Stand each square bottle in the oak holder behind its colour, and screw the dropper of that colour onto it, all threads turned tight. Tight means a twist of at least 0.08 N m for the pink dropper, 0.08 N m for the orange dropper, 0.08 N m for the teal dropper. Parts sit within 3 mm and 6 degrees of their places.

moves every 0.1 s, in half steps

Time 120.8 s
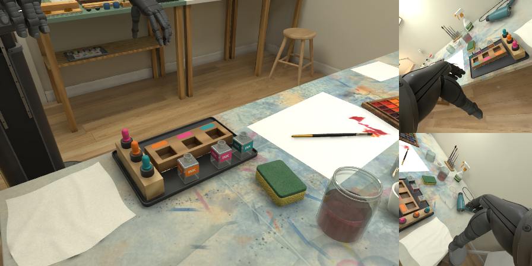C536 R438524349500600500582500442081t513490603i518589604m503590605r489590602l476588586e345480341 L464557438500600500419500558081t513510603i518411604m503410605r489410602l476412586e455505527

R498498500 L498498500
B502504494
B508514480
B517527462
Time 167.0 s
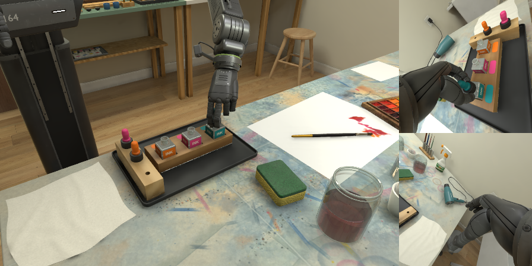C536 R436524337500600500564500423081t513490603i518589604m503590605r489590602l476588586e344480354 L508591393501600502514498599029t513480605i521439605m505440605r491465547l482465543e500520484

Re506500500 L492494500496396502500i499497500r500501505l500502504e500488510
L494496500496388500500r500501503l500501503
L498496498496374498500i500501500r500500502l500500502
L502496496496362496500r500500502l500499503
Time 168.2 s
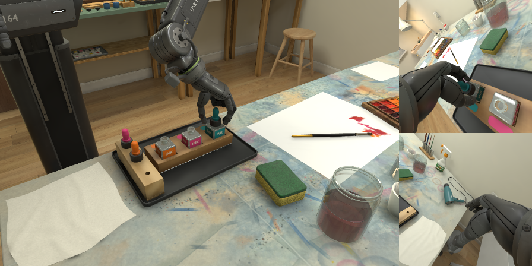C536 R436524337500600500564500423081t513490603i518589604m503590605r489590602l476588586e344480354 L507591393500600500400500500036t513485605i520436605m505437605r492466555l482467550e496516462

hold
hold
Lt500498500i500501500m500501500
Lt500493500i500507500m500507500e498494494
Lt500487500i500512500m500512500
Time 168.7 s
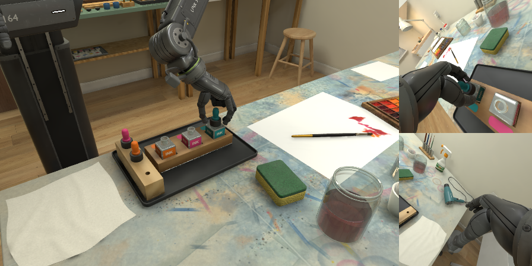C536 R436524337500600500564500423081t513490603i518589604m503590605r489590602l476588586e344480354 L507591393500600500400500500032t513483605i520438605m505439605r492466555l482467550e496516462

L500498502500508500500t500495500i500505500m500504500
L500498502500546500500t501493498i500503499m500502499r500500499l500500499
L500498502500588500500t501486495i499505498m500505497r500500498l501500498e519484559
L500498502498622500500t502479493i499509497m500510496r500500497
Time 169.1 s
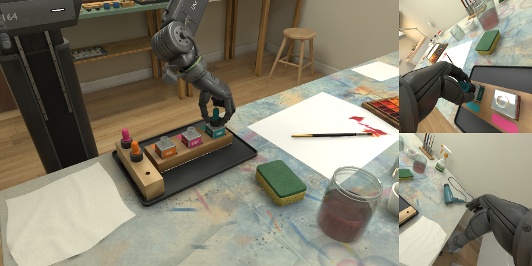C536 R436524337500600501564500423081t513490603i518589604m503590605r489590602l476588586e344480354 L507591393500600501402500519021t513477604i520444605m505443605r492466555l482467549e497514465

L498500504498634500500l501500498e520480585
L498500504498614500500t501481494i499510497m500510496r500500498l501500498
L498498502498586500500r500500498e508494548
L498498502498562500500r500500498l500500498
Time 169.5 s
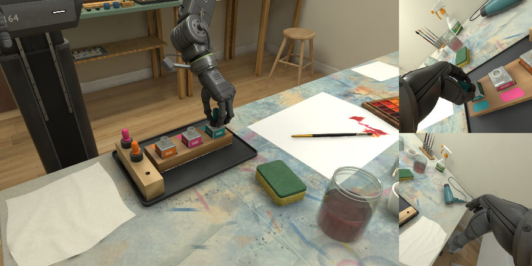C536 R436524337500600500564500423081t513490603i518589604m503590605r489590602l476588586e344480354 L507592393500600500434500575020t514477604i521444605m505445604r492467552l483467547e500512477

R498500500 L498498500500552500500e503508524
L498498500500548500500t498480493m500508497r500500498l500500498
L498498500500546500500e503510514
L498498500500538500500
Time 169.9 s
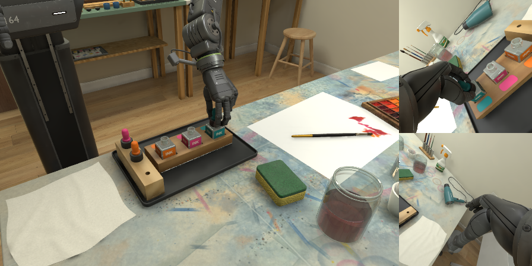C536 R436524337500600500564500423081t513490603i518589604m503590605r489590602l476588586e344481354 L507592393500600501457499590019t516476604i521444605m505445604r492467550l482467545e500512481

L498498500498528500500r500499498l500499499
L496498500498522500500
L496498502500518500500e500504504
L498498500500496500500t495481493r500499499l500499499e500502494
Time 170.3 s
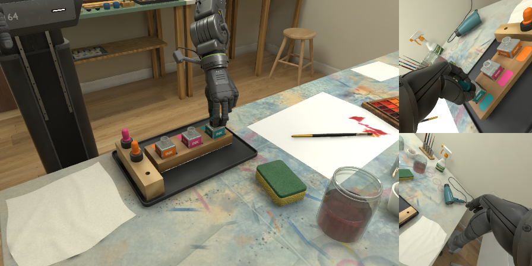C536 R436524337500600500564500423081t513490603i518589604m503590605r489590602l476588586e344480354 L507591393500600500470500596019t516476604i521444605m505445604r492466548l482466544e500513482

hold
hold
hold
Lr499499500l500499500
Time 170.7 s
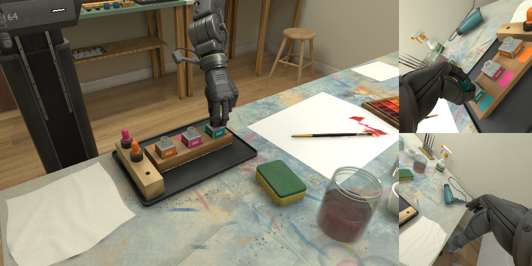C536 R436524337500600500564500423081t513490603i518589604m503590605r489590602l476588586e344480354 L507592393500600500466500594019t515477604i521444605m505445604r492465547l482465543e500513482

L498498500500504500500
L498498500500516498500
L496498500500522498500
Le500502500
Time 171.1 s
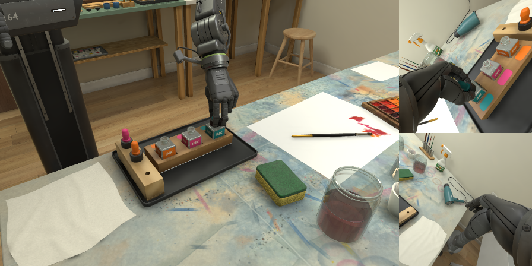C536 R436524337500600500564500423081t513490603i518589604m503590605r489590602l476588586e344480354 L507592393500600500473500596019t515476604i520444605m505445604r491464547l482464543e500512482

L496498500500510500500
Lt494481493m500507497r500499499
hold
hold
Lt496485495i499508498m500506498
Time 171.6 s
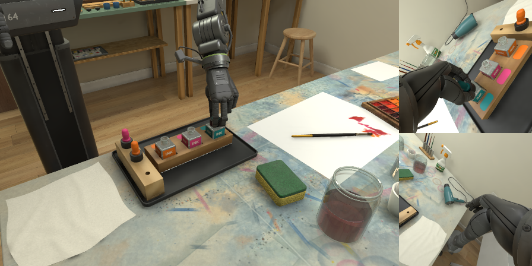C536 R436524337500600500564500423081t513490603i518589604m503590605r489590602l476588586e344480354 L507592393500600500475500597019t515476604i520444605m505445604r491464547l481464543e500513482

L498498502500502500500t498494498i499503499m500502499
Lt500501500i500499500m500499500
Lt500501500i500499500
L498496500t499502500i500498500m500498500
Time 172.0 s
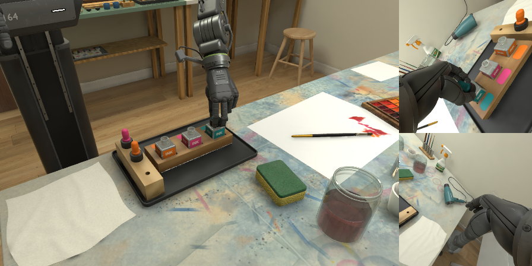C536 R436524337500600500564500423081t513490603i518589604m503590605r489590602l476588586e344480354 L507591393500600500476500597023t516478604i520442605m505444605r491464547l481464543e500513482

L498492500t499502500i500498500m500497500
L498476500500498500500t499505500i500495500m500494500r500501501l500500501
L496458502500496500500t499508500i500492500m500491500r500500503l500501503
L496442502500494500500t498507500r500501504l501502504
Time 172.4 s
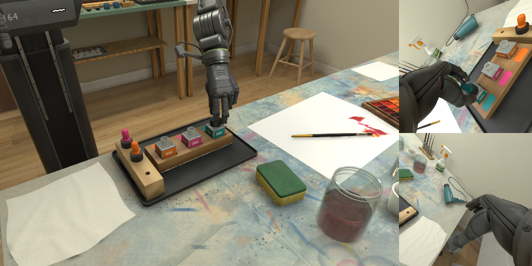C536 R436524337500600500564500423081t513490603i518589604m503590605r489590602l476588586e344480354 L507587393500600500475500597036t514485604i520436605m505436605r491464549l481465545e500511483

L496434502500492500500r500503504l500501503
L498450502500490500500r500502504l501502503
L494470500500488500500r500501504
L474488493500488500500r500499503l501501502
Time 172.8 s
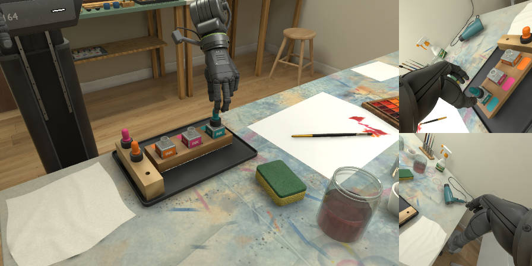C536 R436524337500600500564500423081t513490603i518589604m503590605r489590602l476588586e344480354 L507580393500600500469500595041t513488604i520434605m505434605r491467554l482467549e500508485

L445496485500488498500r500500502
L407498472500490500500r500500501l500500501e496496458
L374498464500490500500e493498440
L352498457500490500500e488500420
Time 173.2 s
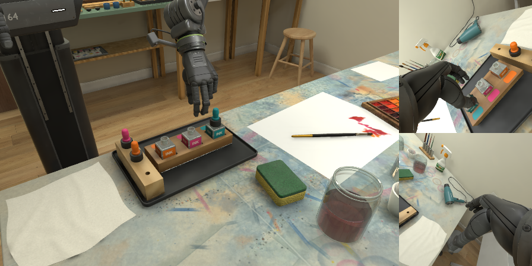C536 R436524337500600500564500423081t513490603i518589604m503590605r489590602l476588586e344480354 L492580389500600500464500593041t513488604i520434605m505434605r492466555l482467550e500508480

L344498455500488500500e481504405
L342502455500488500500
L348504457500488500500
L372512466
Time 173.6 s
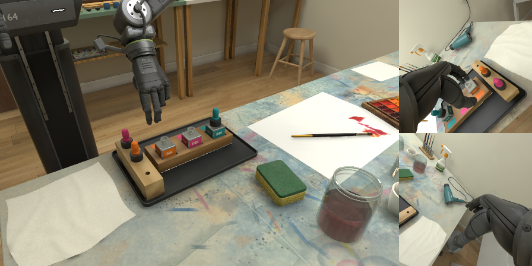C536 R436524337500600500564500423081t513490603i518589604m503590605r489590602l476588586e344480354 L470580382500600501458499591041t513488604i520434605m505434605r492466555l482467550e496509465

L407516474498494500500
L439518485
L462514492e484508467
L480510497500498500500e491502480
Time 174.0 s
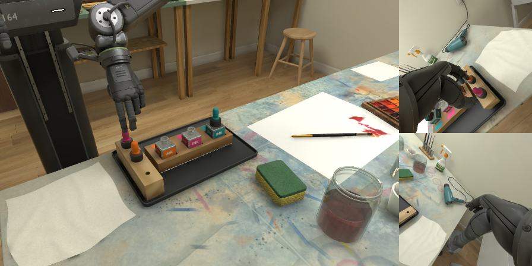C536 R436524337500600500564500423081t513490603i518589604m503590605r489590602l476588586e344480354 L458583378500600500456500590041t513488604i520434605m505434605r492466555l482467550e493512455

L490504500
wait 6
L500500502
hold
hold
L502518502
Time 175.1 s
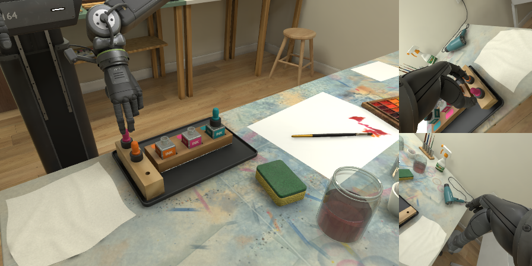C536 R436524337500600500564500423081t513490603i518589604m503590605r489590602l476588586e344479354 L456584378500600501455500589041t513488604i520434605m505434605r492466555l482467550e492512453

L502536502
L502552502
L502558502
L500550504
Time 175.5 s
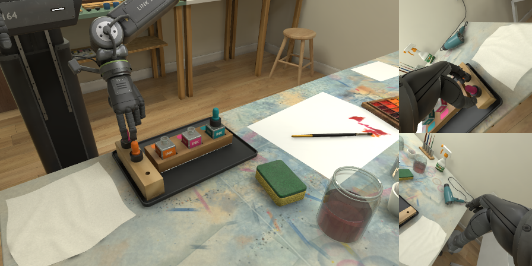C536 R436524337500600500564500423081t513490603i518589604m503590605r489590602l476588586e344479354 L457591378500600501455500589041t513488604i520434605m505434605r492466555l482467550e492517453

L500536504498500500500
L498520504
hold
hold
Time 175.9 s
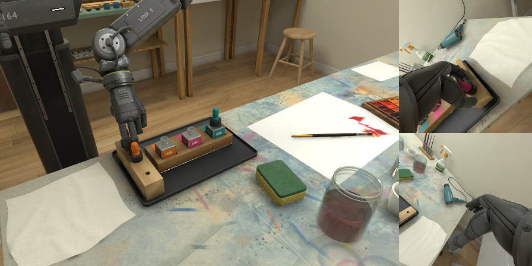C536 R436524337500600500564500423081t513490603i518589604m503590605r489590602l476588586e344479354 L457596378500600500455500589041t513488604i520434605m505434605r492466555l482467550e491520453

L500500500
hold
hold
Lt499498500i499502500m501501500
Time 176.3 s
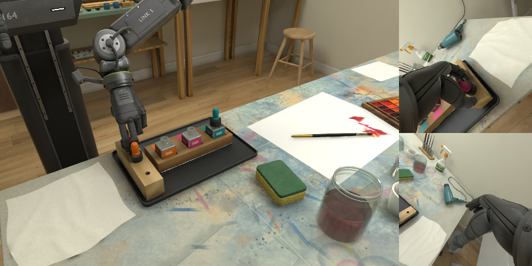C536 R436524337500600500564500423081t513490603i518589604m503590605r489590602l476588586e344479354 L457596378500600500455500589041t513488604i520434605m505434605r492466555l482467550e491520453

Lt499492500i499508500m501507500
Lt500488500i500512500m500511501
Lt500489500i500511500m500511500
Lt500495500i500505500m500505500
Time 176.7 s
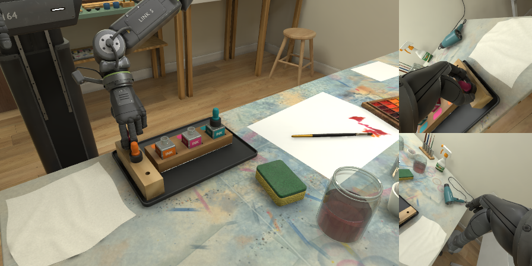C536 R436524337500600500564500423081t513490603i518589604m503590605r489590602l476588586e344479354 L457596378500600500455500589024t513479604i520443605m505442605r492466555l482467550e491520453

Lt501495498i499502499m500501499r500500499
Lt502486496i499506498m500503498r500500498l501500498
Lt502481494i499509497m500506497r500500497
hold
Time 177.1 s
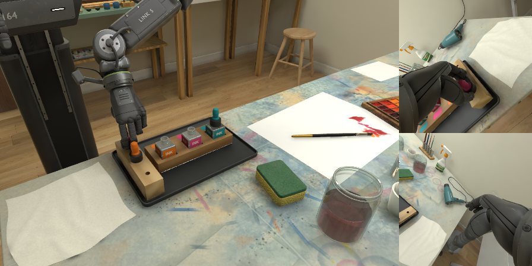C536 R436524337500600500564500423081t513490603i518589604m503590605r489590602l476588586e344479354 L457596378500600500455500589020t513476604i520443605m505445604r492466553l482467548e491520453

L498490502500488500500t502482494i498512497m499509497r500500498l501500498e496492490
L498476502500474500500t502488497i498509498m499506499r500500498
L498458502500450500500m500505499r500500498l500500498e485476471
Re504502500 L498444502500432502500r500500498l500500498e472448453
